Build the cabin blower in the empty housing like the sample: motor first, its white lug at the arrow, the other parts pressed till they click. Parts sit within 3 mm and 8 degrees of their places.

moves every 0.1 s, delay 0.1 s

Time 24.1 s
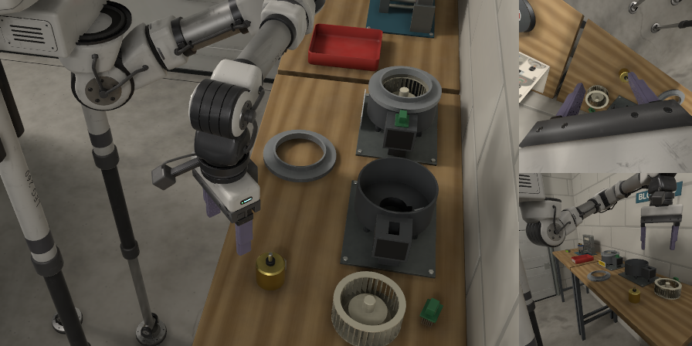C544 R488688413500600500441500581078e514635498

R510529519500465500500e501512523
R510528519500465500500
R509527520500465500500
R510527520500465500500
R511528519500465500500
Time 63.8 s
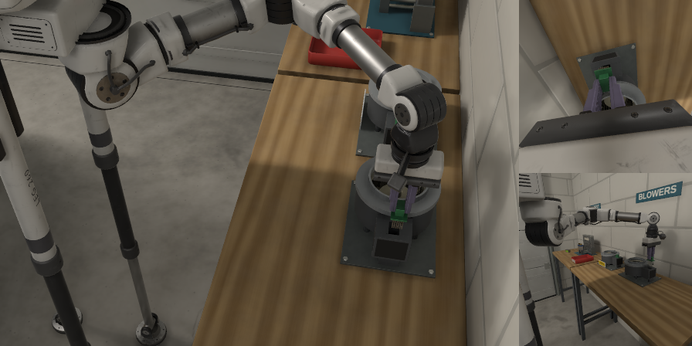C544 R563722455500600499402500520015e511652528

R499508501
hold
hold
hold
R501502500
R501505501
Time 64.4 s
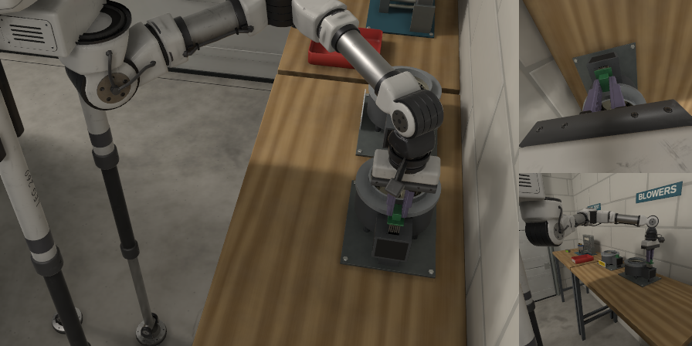C544 R562725455500600500402500520015e511654529

R501511501
R500515500
R500511500
hold
hold
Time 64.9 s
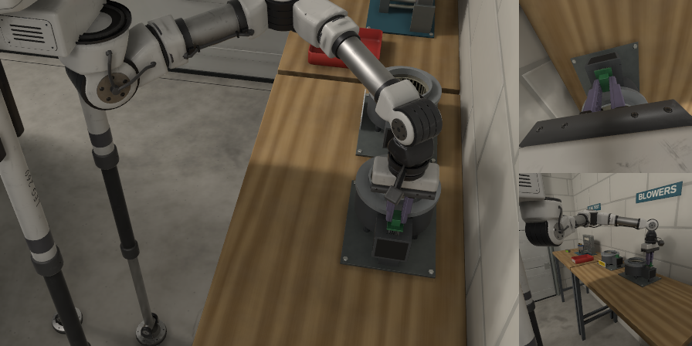C544 R563729456500600500402500520015e512656528

R500507499
R500513499
R500516499
R500516499
R500519499
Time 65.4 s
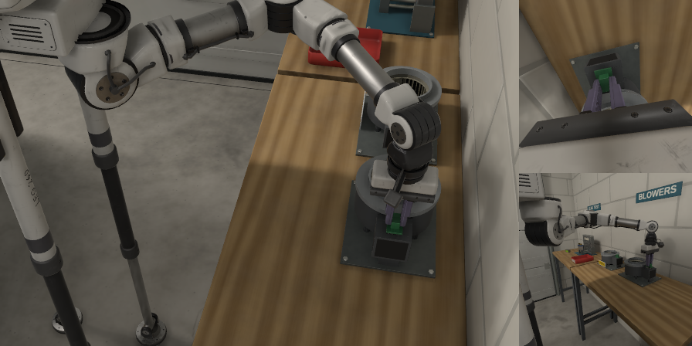C544 R563731456500600500402500520015e512658528

R500520499
R500516499500501500500
hold
hold
R500511499
R500507499
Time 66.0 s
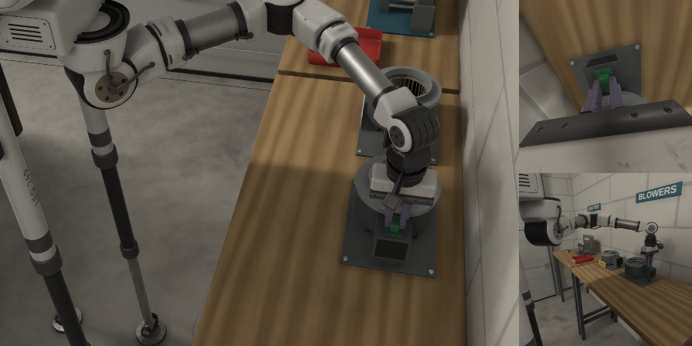C544 R563733456500600500402500520015e512659528

R500503499
R500499499
hold
R500498499
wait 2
R500500500500500500500
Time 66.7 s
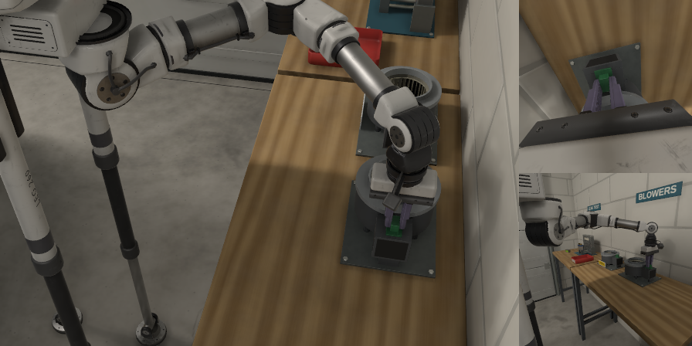C544 R563733456500600500402500520015e512658529

hold
hold
hold
R500500500500500500513
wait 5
R500496500
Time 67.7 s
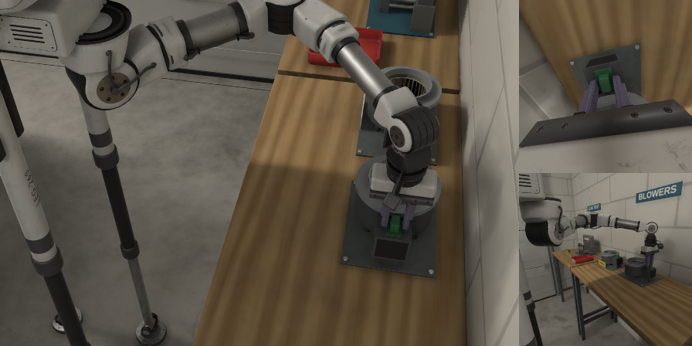C544 R563733456500600500402500520028e512658529

R500487499
R499476499500500500532
R496464500
R491457502
R481459504
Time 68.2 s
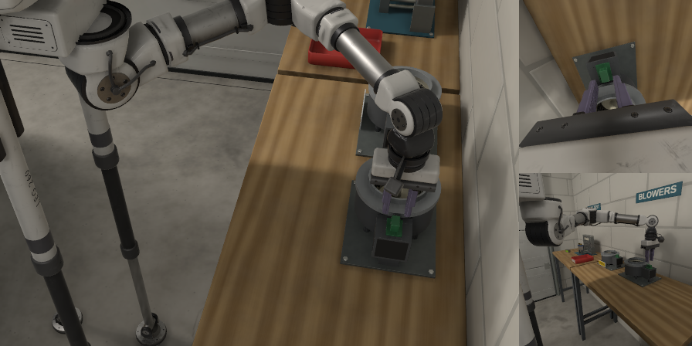C544 R562722456500600500402500520036e511654529

R474468506
R476479506
R484488505
R493495502
hold
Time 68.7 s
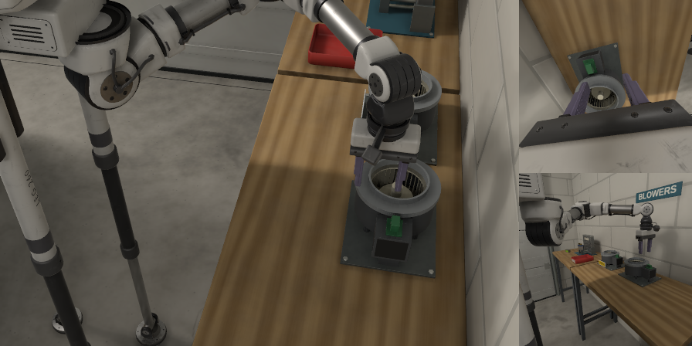C544 R552709458500600500402500520060e505645535

hold
hold
hold
hold
hold
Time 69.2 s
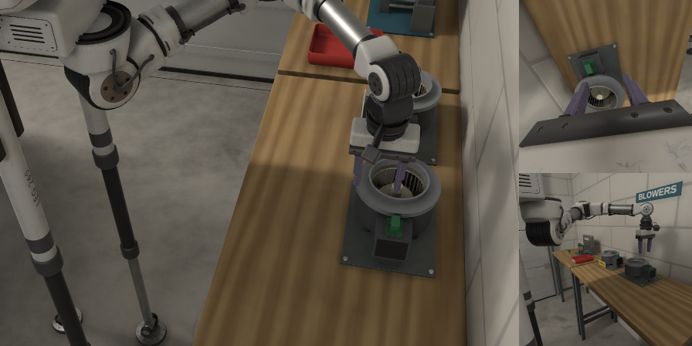C544 R552709458500600500402500520060e505644535

hold
hold
hold
hold
hold
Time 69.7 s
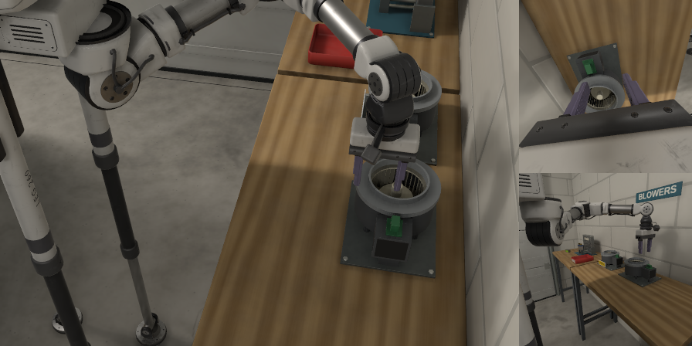C544 R552709458500600500402500520060e505644535

done
